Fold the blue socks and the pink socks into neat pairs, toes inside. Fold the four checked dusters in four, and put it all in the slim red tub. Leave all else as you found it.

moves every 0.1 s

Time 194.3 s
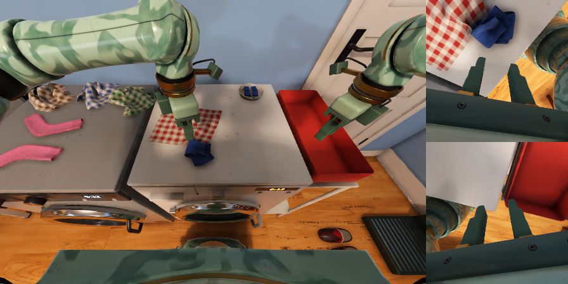C554 R575577312500600500587500548032e629529264 L480573313500600500537500407035e411527303 E500554

R485492496 L471494499500482498500
R482490495 L469495500500481500500
R481490494 L470495500499481501500
R481491494 L470495500499481501500
R482491494 L470495500500481501500
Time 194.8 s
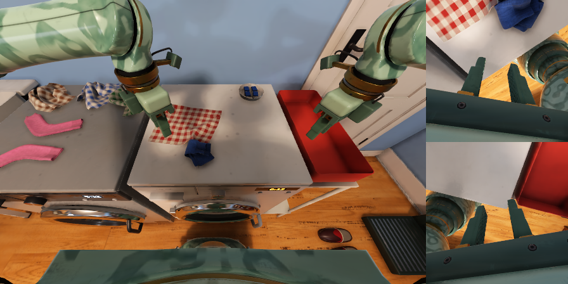C554 R565573310500600500588500548032e626525269 L464570313500600500567500426035e395523295 E500554

R481490495 L469495500500481501500
R482490495 L470495499500482500500
R484492495 L473495499500484500500
R486493496 L478496499500486501500
R490495497 L484497500499490501500
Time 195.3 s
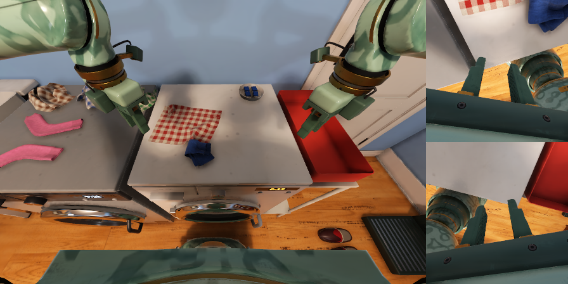C554 R557568308500600501587500549032e622521275 L450568312500600500586500449035e384520285 E500554

R493496498 L489498500500493500500
L494498500500497500500
hold
hold
hold
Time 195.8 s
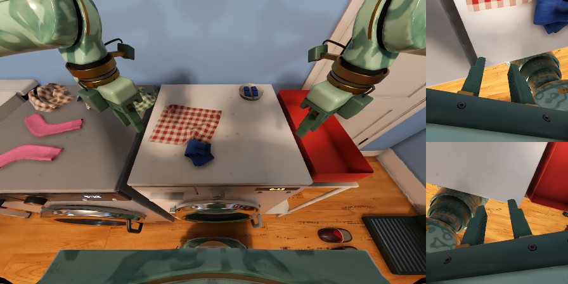C554 R555568308500600501588500548032e621520276 L447568312500600500588500452035e382520283 E500554

E502500
E517498
E546493
E581487
E611481
